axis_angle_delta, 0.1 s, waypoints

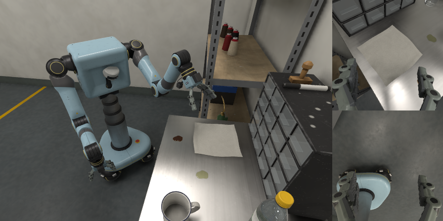R 495 -242 616, -12 0 -99, 0 -100 0, 104. L 714 255 1015, 66 10 -74, 14 -99 0, 104. Camera 1152 -233 1482, -66 42 -62, 56 83 -3

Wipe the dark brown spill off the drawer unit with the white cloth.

right position: -0.4 0.1 -2.9; rotation: 0.18 -0.98 0.00 1.7
left position: -0.1 0.0 -2.0; rotation: -0.41 0.22 -0.89 0.4
